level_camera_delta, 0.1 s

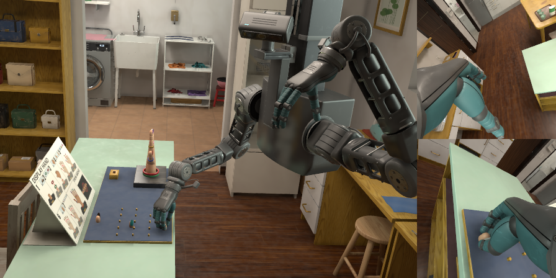R -107 947 1522, -3 100 -5, -51 -6 -86, 13, tips 15 33 124, 23 60 124, 6 60 125, -10 40 65. L 226 308 985, 0 100 0, 90 0 45, 96, tips 15 12 123, 21 -106 124, 4 -106 125, -13 -107 122. Base. Camera 980, 2 35 94, 100 -7 0

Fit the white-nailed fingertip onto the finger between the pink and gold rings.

R500499500500500500487t500505499i500499500m500496499r500500497 L500500500 B500500500
